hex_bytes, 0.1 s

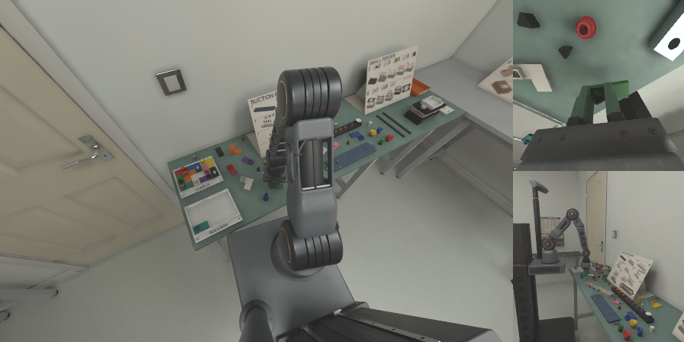R 76 719 402, 1 100 0, 100 -1 -7, 21. Base. Camera 785, 0 84 54, 100 0 0

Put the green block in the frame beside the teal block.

7B074C7B47FF8066E2FFE800800800
